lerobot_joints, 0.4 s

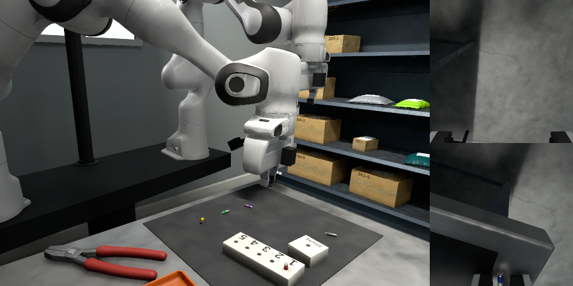R joints 46 44 -10 84 5 57 27, 621 70 15, -2 -8 -100, -16 98 -8, 14. L joints 7 -2 -2 129 0 53 5, 572 314 166, 0 0 -100, 0 100 0, 80. Camera 966 -485 270, -65 71 -26, 74 68 0
{"right_j1.pos": 45.7, "right_j2.pos": 43.8, "right_j3.pos": -9.7, "right_j4.pos": 83.9, "right_j5.pos": 4.5, "right_j6.pos": 56.6, "right_j7.pos": 26.9, "right_grip.pos": 17, "left_j1.pos": 7.3, "left_j2.pos": -2.2, "left_j3.pos": -2.2, "left_j4.pos": 129.5, "left_j5.pos": -0.1, "left_j6.pos": 52.7, "left_j7.pos": 5.2, "left_grip.pos": 100}

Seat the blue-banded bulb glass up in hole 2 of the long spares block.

{"right_j1.pos": 45.7, "right_j2.pos": 44.1, "right_j3.pos": -9.7, "right_j4.pos": 84.0, "right_j5.pos": 4.5, "right_j6.pos": 56.0, "right_j7.pos": 26.9, "right_grip.pos": 11, "left_j1.pos": 7.3, "left_j2.pos": -2.1, "left_j3.pos": -2.2, "left_j4.pos": 129.4, "left_j5.pos": -0.1, "left_j6.pos": 52.7, "left_j7.pos": 5.2, "left_grip.pos": 100}
